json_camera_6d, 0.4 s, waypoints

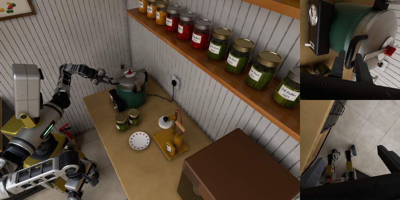R -272 360 778, 1 71 71, -26 69 -68, 110. L -300 -137 1327, 59 27 76, 62 -75 -22, 22. Camera 2014, -1 -71 -71
{"right": {"position": [-0.272, 0.360, 0.778], "rotation": [0.966, 0.173, -0.191, -0.257, 0.686, -0.681], "gripper": 0.110}, "left": {"position": [-0.300, -0.137, 1.327], "rotation": [-0.509, -0.605, 0.612, 0.623, -0.750, -0.223], "gripper": 0.022}}

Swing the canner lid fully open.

{"right": {"position": [-0.272, 0.360, 0.778], "rotation": [0.966, 0.173, -0.191, -0.257, 0.686, -0.681], "gripper": 0.110}, "left": {"position": [-0.289, -0.131, 1.341], "rotation": [-0.509, -0.605, 0.613, 0.620, -0.751, -0.226], "gripper": 0.017}}
